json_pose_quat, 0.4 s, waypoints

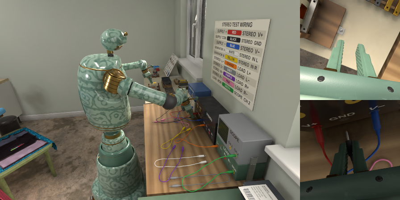R 602 -89 44, 39 -9 -92, -21 -98 0, 11. L 445 502 160, 39 1 -92, 1 -100 -1, 23. Base. Camera 54 -1134 707, 20 89 -41, 97 -24 -7
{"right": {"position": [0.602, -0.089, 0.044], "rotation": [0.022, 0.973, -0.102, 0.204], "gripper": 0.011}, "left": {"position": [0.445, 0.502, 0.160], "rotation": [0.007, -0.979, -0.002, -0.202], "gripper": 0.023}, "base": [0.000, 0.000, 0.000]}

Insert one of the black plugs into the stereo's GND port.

{"right": {"position": [0.617, -0.092, 0.046], "rotation": [0.022, 0.973, -0.101, 0.206], "gripper": 0.000}, "left": {"position": [0.445, 0.503, 0.160]}, "base": [0.000, 0.000, -0.001]}
